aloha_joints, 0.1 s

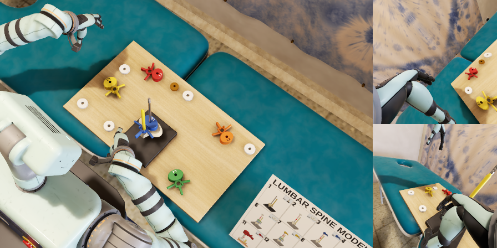R joints 22 25 -56 135 41 -94 89, 277 34 871, -16 38 -91, 92 39 0, 30, tips 13 10 91, 13 68 91, 5 37 62. L joints 34 56 -11 125 86 -117 83, 470 275 1007, 0 0 -100, -100 0 0, 81, tips 13 10 103, 18 -89 104, 3 -89 105. Torso joints 262. Camera -39 -423 2339, 33 21 -92, 62 -78 4
[0.594, 0.969, -0.194, 2.186, 1.493, -2.050, 1.443, 1.00, 0.013, 0.010, 0.103, 0.018, -0.089, 0.104, 0.003, -0.089, 0.105, 0.388, 0.434, -0.972, 2.360, 0.723, -1.647, 1.549, 0.37, 0.013, 0.010, 0.091, 0.013, 0.068, 0.091, 0.005, 0.037, 0.062, 0.262]

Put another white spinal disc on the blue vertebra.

[0.594, 0.969, -0.194, 2.185, 1.492, -2.050, 1.442, 1.00, 0.013, 0.010, 0.103, 0.018, -0.089, 0.104, 0.003, -0.089, 0.105, 0.345, 0.269, -1.044, 2.188, 0.476, -1.635, 1.645, 0.38, 0.013, 0.010, 0.091, 0.013, 0.069, 0.091, 0.005, 0.037, 0.062, 0.262]
